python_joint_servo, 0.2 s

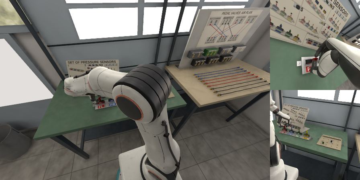R joints -39 13 107 -61 69 79, 562 247 915, -1 0 -100, 80 -60 -1, 7, tips 24 46 155, 25 87 156, 9 61 105, -14 57 93, -31 55 85. Torso joints 422. Base. Camera 19 133 1492, 68 -21 -70, -30 -95 0
arm.servo_j([-0.676, 0.228, 1.861, -1.072, 1.200, 1.379])
arm.gripper.move(0.007)
arm.move_thumb(0.024, 0.046, 0.155)
arm.move_index(0.025, 0.087, 0.156)
arm.move_middle(0.009, 0.061, 0.105)
arm.move_ring(-0.014, 0.057, 0.093)
arm.move_little(-0.031, 0.055, 0.085)
torso.move(0.422)
base.move(0.000, 0.000, 0.000)

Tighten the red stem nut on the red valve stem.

arm.servo_j([-0.604, 0.105, 2.013, -0.962, 0.816, 1.136])
arm.move_middle(0.008, 0.061, 0.105)
arm.move_little(-0.030, 0.055, 0.085)
base.move(0.000, 0.000, 0.001)
